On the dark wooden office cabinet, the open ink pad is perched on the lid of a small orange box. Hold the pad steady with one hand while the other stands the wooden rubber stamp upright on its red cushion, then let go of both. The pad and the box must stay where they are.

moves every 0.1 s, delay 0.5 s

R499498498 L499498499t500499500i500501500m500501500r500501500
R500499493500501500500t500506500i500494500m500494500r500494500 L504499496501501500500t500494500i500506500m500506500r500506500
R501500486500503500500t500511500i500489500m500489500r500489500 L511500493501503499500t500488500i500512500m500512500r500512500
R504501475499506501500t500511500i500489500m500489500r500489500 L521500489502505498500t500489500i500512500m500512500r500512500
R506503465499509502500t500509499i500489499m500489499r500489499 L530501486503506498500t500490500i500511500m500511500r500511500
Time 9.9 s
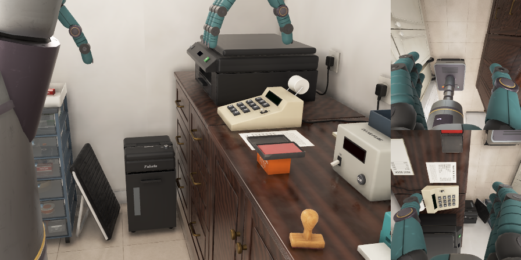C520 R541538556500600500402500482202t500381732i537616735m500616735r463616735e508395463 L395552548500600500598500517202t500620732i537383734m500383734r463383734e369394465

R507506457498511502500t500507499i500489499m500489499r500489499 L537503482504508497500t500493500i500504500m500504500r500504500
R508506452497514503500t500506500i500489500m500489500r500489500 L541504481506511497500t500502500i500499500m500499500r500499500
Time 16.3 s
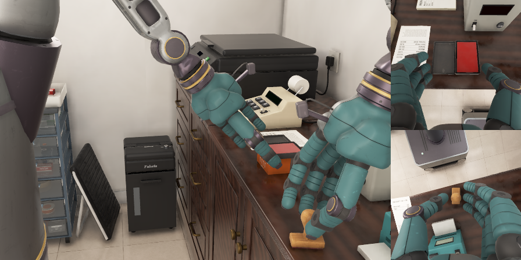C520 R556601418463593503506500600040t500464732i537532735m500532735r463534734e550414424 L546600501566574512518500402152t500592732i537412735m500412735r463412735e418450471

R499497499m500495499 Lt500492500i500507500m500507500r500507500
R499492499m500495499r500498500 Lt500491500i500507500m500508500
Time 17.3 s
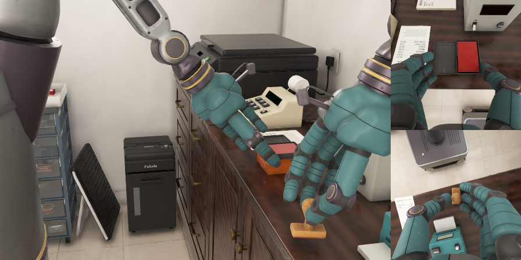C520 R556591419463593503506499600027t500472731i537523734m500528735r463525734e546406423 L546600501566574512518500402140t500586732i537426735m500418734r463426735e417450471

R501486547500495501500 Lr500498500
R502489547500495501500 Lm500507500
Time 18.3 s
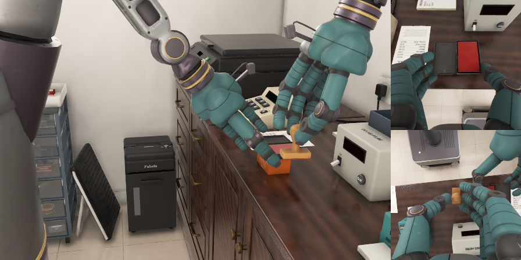C520 R558573461463593496490501600027t500472732i537522734m500528735r463524734e532398439 L546600501566574512518500402141t500588731i537426735m500419734r463426735e418450471

R500507528502499499500 Lt500497501
R501507518
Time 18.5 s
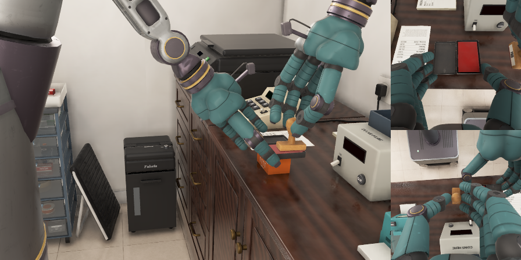C520 R558573472463593494486501599027t500472732i537522734m500528735r463524734e531401445 L546600501566574512518500402141t500588731i537426735m500419734r463426735e418450471

R500507512
R500505505
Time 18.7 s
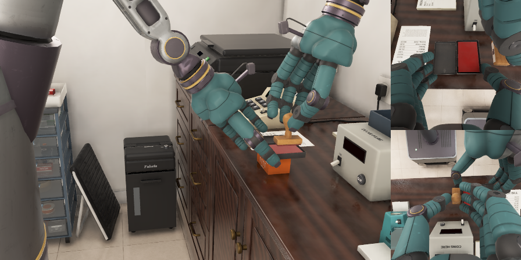C520 R558574481462592493484501599027t500472732i537522734m500528735r463524734e530404449 L546600501566574512518500402141t500588731i537426735m500419734r463426735e418450471

R499503501
R499500499
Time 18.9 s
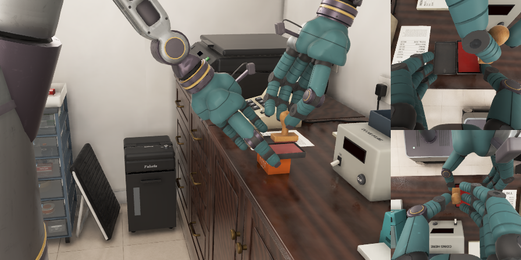C520 R558575489463593492482501598027t500472732i537522734m500528735r463524734e530407453 L546600501566574512518500402141t500588731i537426735m500419734r463425735e418450471

hold
hold
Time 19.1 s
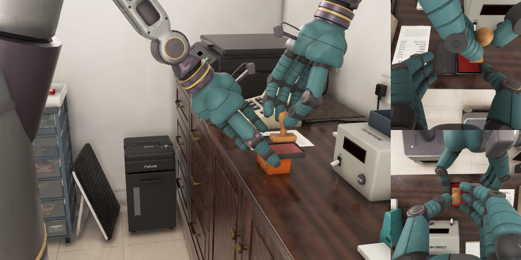C520 R558577493463593492482501598027t500472732i537522734m500528735r463524734e530410456 L546600501566574512518500402141t500589732i537426735m500419734r463425735e418450471

hold
hold
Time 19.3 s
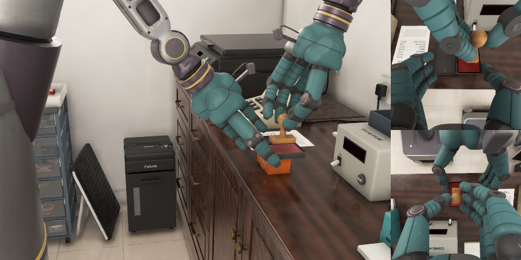C520 R558579494463593493482501598027t500472732i537522734m500528735r463524734e531412457 L546600501566574512518500402141t500589732i537426735m500419734r463425735e418450471

hold
R500498498
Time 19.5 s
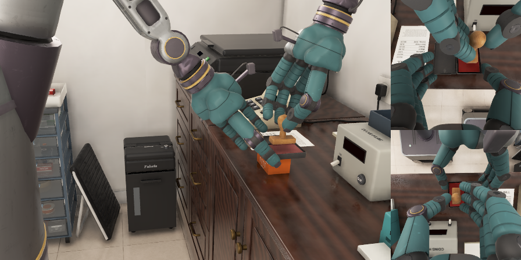C520 R558579494463593493482500598027t500472732i537522734m500528735r463524734e531412457 L546600501566574512518500402141t500589732i537426735m500419734r463425735e418450471

hold
L500498498
hold
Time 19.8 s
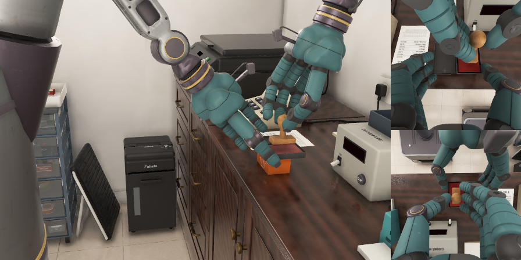C520 R558579494463593494483500598027t500472732i537522734m500528735r463524734e531412457 L546600501566574512518500402141t500589732i537426735m500419734r463425735e418450471

hold
R499499499
R498500500
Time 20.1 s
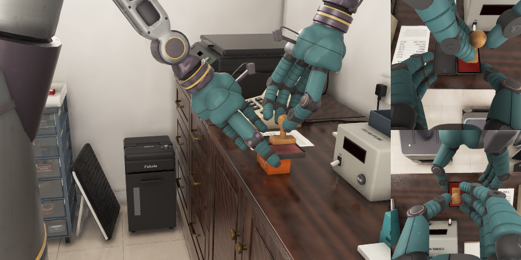C520 R558579494463593494483500598027t500472732i537522734m500528735r463524734e531412457 L546600501566574512518500402141t500589732i537426735m500419734r463425735e418450471

R498502501
R498502501
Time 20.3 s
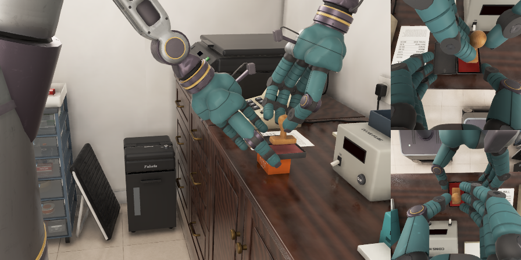C520 R558579494463593494483500598027t500472732i537522734m500528735r463524734e531412457 L546600501566574512518500402141t500589732i537426735m500419734r463425735e418450471

R498503500
R497503500
R497502500
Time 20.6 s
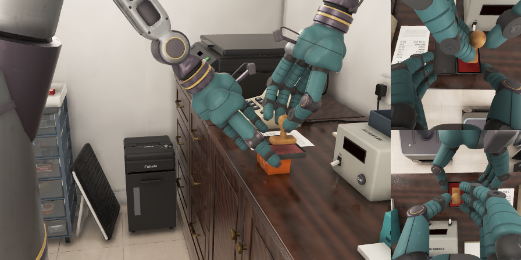C520 R558579494463593494483500598027t500472732i537522734m500528735r463524734e531412457 L546600501566574512518500402141t500589732i537426735m500419734r463425735e418450471

R498500499
R499500499
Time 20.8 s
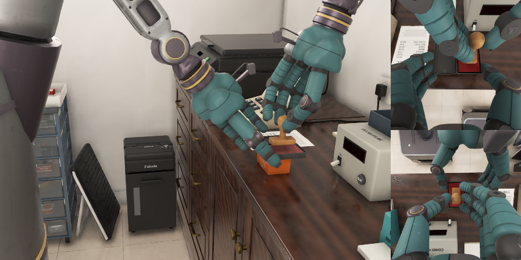C520 R558580495463593494483500598027t500472732i537522734m500528735r463524734e531413457 L546600501566574512518500402141t500589732i537426735m500419734r463425735e418450471

R500500499
R500500499
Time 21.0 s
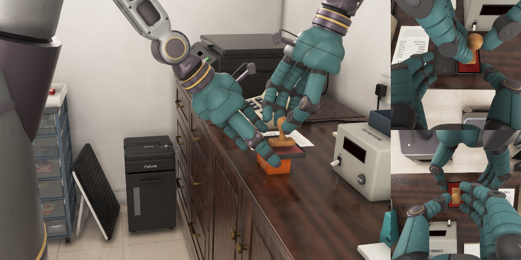C520 R558581495463593493483500598027t500472732i537522734m500528735r463524734e531414458 L546600501566574512518500402141t500589732i537426735m500419734r463425735e418450471

R499500498
R499501498m500492498r500499500
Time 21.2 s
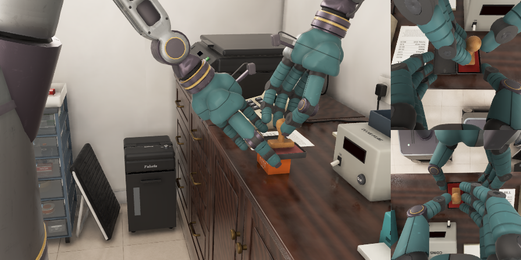C520 R558582495463593493483500598027t500472732i537522734m500528735r463524734e531414458 L546600501566574512518500402141t500589732i537426735m500419734r463425735e418450471

R499497499
hold
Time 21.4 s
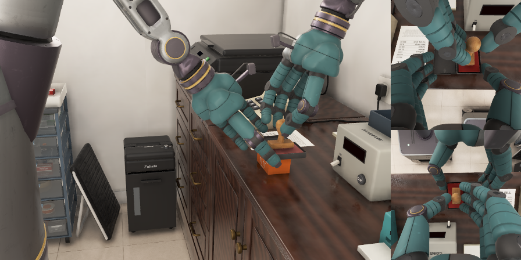C520 R558583495463593493483500598027t500472732i537522734m500528735r463524734e531414458 L546600501566574512518500402141t500589732i537426735m500419734r463425735e418450471

hold
hold
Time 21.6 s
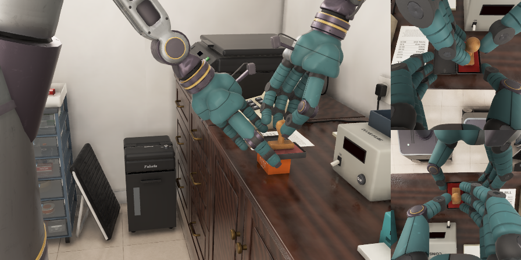C520 R558583495463593493483500598027t500472732i537522734m500528735r463524734e532415458 L546600501566574512518500402141t500589732i537426735m500419734r463425735e418450471

hold
hold
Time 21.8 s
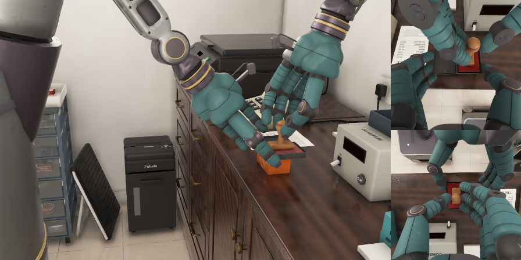C520 R558584495463593494483500598027t500473732i537522734m500528735r463524734e532415458 L546600501566574512518500402141t500589732i537426735m500419734r463425735e418450471

Rt500504499i500499500m500493498
R499499498t500502499m500497499
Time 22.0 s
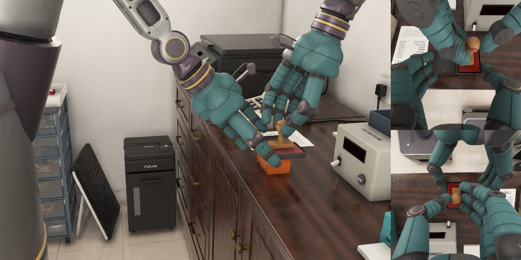C520 R558583495463593494483500598027t500473732i537522734m500527735r463523733e532415458 L546600501566574512518500402141t500589732i537426735m500419734r463425735e418450471

Rt500499500i500501500m500501500
Ri500502500r500502500
R499498499t500498500i500503500m500502500r500503500
Rt500497500i500504500m500502500r500504500
Rt500494500i500507500m500505500r500506500
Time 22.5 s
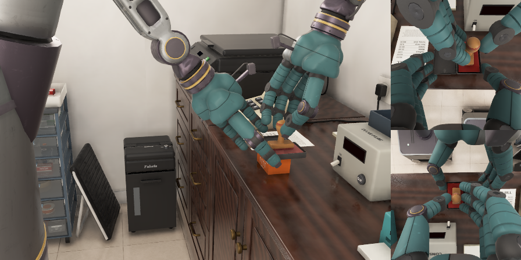C520 R558583495463593494483500598027t500472732i537522734m500527735r463523733e532415458 L546600501566574512518500402141t500589732i537426735m500419734r463425735e418450471

Rt500489500i500513501m500509500r500511501
Rt500485500i500517501m500513499r500516501
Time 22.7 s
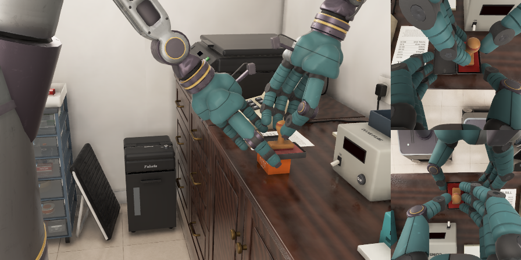C520 R558584495463593494483500598029t500472732i537522734m500529735r463523733e532415458 L546600501566574512518500402141t500589732i537426735m500419734r463425735e418450471

Rt500486500i500515501m500512499r500515501
Ri500510500
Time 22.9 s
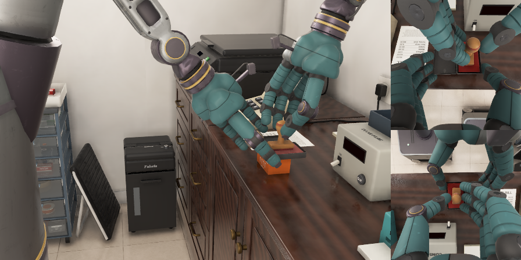C520 R558584495463593494483500598030t500471732i537524734m500530735r463525733e532415458 L546600501566574512518500402141t500589732i537426735m500419734r463425735e418450471

hold
hold
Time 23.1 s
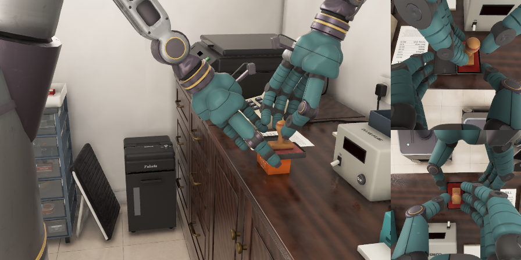C520 R558584495463593494483500598036t500468732i537527734m500532735r463528734e532415458 L546600501566574512518500402141t500589732i537426735m500419734r463425735e418450471

hold
hold
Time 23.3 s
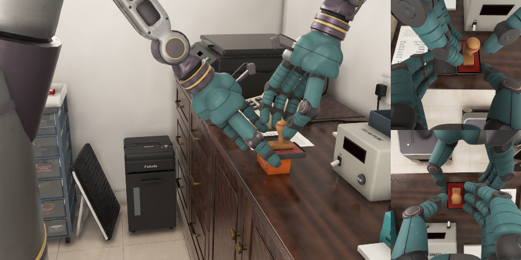C520 R558584495463593494483500598052t500459732i537538734m500540735r463538734e532415458 L546600501566574512518500402141t500589732i537426735m500419734r463425735e418450471

hold
hold
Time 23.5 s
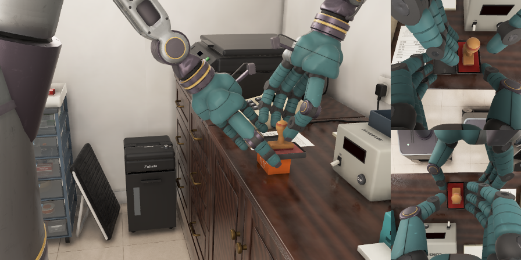C520 R558584495463593494483500598063t500453732i537544735m500545734r463544735e532415458 L546600501566574512518500402141t500589732i537426735m500419734r463425735e418450471

hold
R499497499
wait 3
R501494499 Lt500498500m500503500
R503489499 Lt500499500m500501500
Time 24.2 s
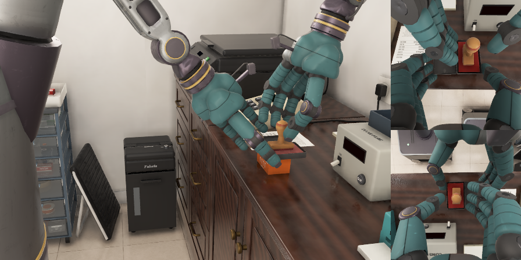C520 R558584495463593494483500598065t500452732i537545734m500545734r463545735e532415458 L546600501566574512518500402141t500589732i537426735m500419734r463425735e418450471

R505483500 Lt500501500i500499500m500499500r500499500
R506478500 Lt500502500i500498500m500498500r500498500
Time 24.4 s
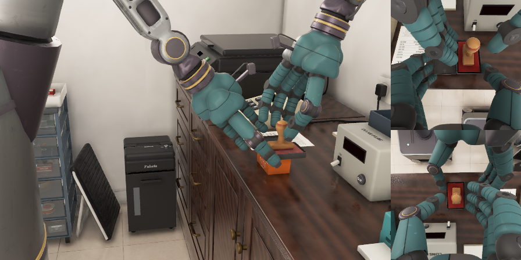C520 R558583495463593494483500598065t500452732i537545734m500545734r463545735e532415458 L546600501566574512518500402141t500589732i537426735m500419734r463425735e418450471

R509473501 Lt500503500i500497500m500498500r500497500
R511469501 Lt500503500i500496500m500497500r500496500
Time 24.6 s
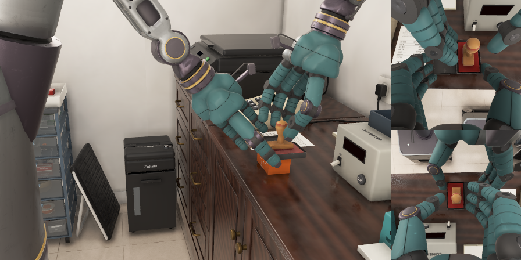C520 R558583495463593494483500598065t500452732i537545734m500545734r463545735e532415458 L546600501566574512518500402141t500589732i537426735m500419734r463425735e418450471

R511468501 Lt500506500i500488500m500493500r500488500
R511468501 L498497499t500510500i500483500m500488500r500484500
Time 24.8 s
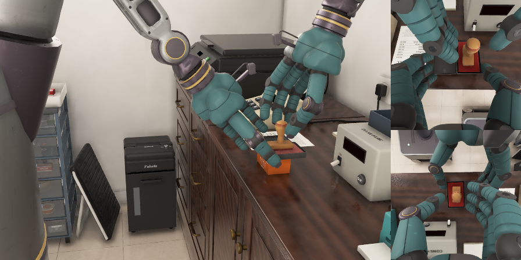C520 R559581495463593494483500598065t500452732i537545734m500545734r463545735e531414458 L546600501566574512518500402142t500589732i537426735m500419734r463425735e418450471

R511467501 L495493498t500512500i500480500m500484500r500481500
R510468500 L490488497t500508500i500484499m500486500r500484499
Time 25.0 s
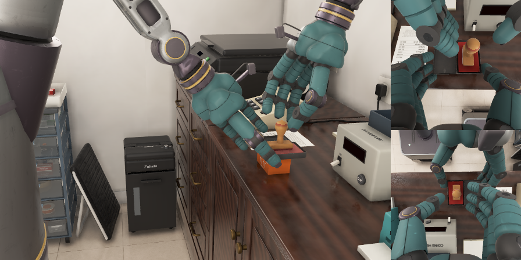C520 R560576495464593494483500598065t500452732i537545734m500545734r463545735e531412456 L546600501566574512518500402144t500590732i537425735m500418734r463424735e418450471

R508474500 L484481496t500507500i500490500m500492500r500490500
R505482500 L479474495r500495500
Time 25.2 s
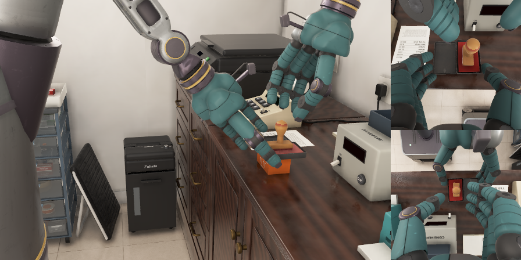C520 R563570496464593494483500598065t500452732i537545734m500545734r463545735e530409455 L546600501566574512518500402147t500591732i537422735m500416734r463422735e418450471

R502489499 L475467494t500503500i500498500
R501493499 L472465494t500501500
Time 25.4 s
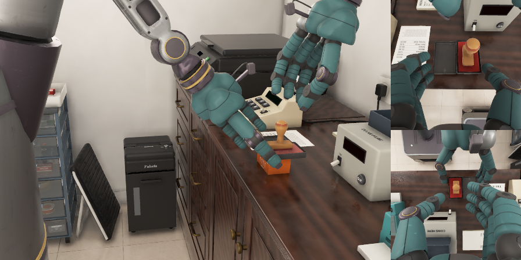C520 R566563497464593494483500598065t500452732i537545734m500545734r463545735e529406453 L545600501566574512518500402160t500597732i537411735m500409734r463411735e418450471

L476469494
R500497499 L484478495
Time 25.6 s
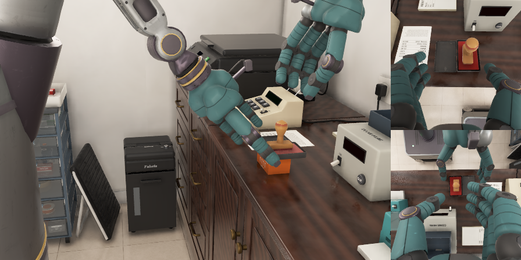C520 R568557497464593494483500598065t500452732i537545734m500545734r463545735e528404452 L543597500566574512518500402174t500602732i537401735m500399734r463401735e417447471

L491486497
L495491498
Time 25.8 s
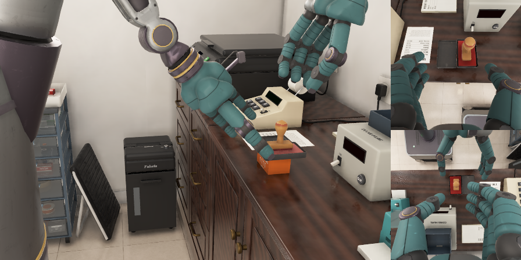C520 R569554497464593494483500598065t500452732i537545734m500545734r463545735e528403451 L538591499566574513519500402178t500605732i537398735m500398734r463398735e415440471

hold
hold
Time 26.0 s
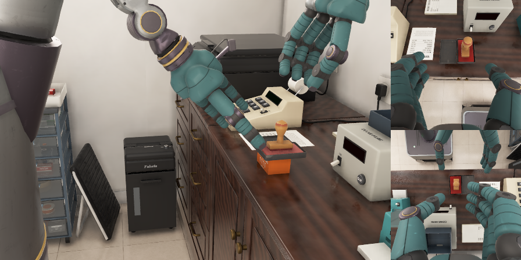C520 R569553497463593494483500598065t500452732i537545734m500545734r463545735e528403451 L532584498566574513519501402179t500605732i537398735m500398734r463398735e411431470

hold
R499498498
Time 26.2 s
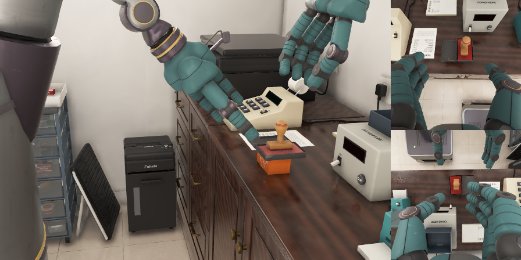C520 R570553497463593494483500598065t500452732i537545734m500545734r463545735e528403451 L529580498566574513518501402179t500605732i537398735m500398734r463398735e408426470

hold
hold
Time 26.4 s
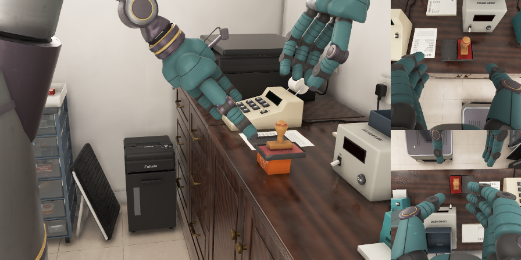C520 R570553497463593493483500598065t500452732i537545734m500545734r463545735e528403451 L528579497566574512518500402179t500605732i537398735m500398734r463398735e406424470

hold
hold
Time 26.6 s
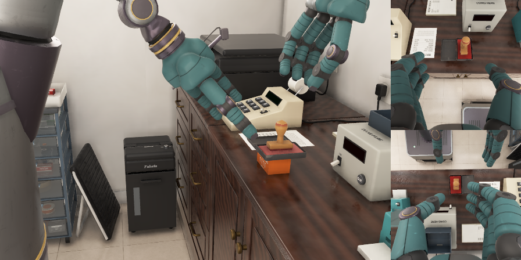C520 R570553497463593493483500598065t500452732i537545734m500545734r463545735e528403451 L528579497566574512518500402179t500605732i537398735m500398734r463398735e405425470

hold
hold
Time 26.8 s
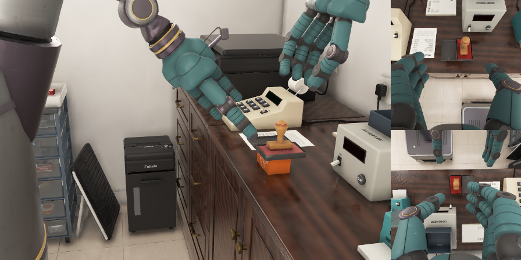C520 R570553497463593494483500598065t500452732i537545734m500545734r463545735e528403451 L529579497566574512518500402179t500605732i537398735m500398734r463398735e405425470

hold
hold
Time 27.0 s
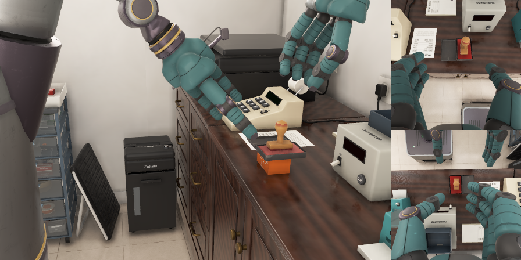C520 R570553497463593494483500598065t500452732i537545734m500545734r463545735e528403451 L529579497566574512518500402179t500605732i537398735m500398734r463398735e405425470

hold
hold
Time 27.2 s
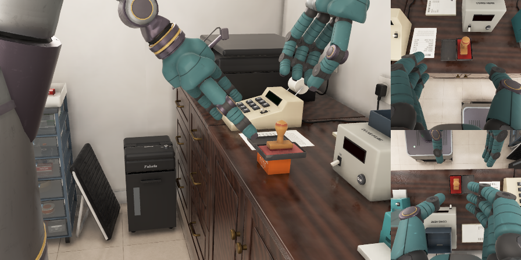C520 R570553497463593494483500598065t500452732i537545734m500545734r463545735e528403451 L529579497566574512518500402179t500605732i537398735m500398734r463398735e405425470

done
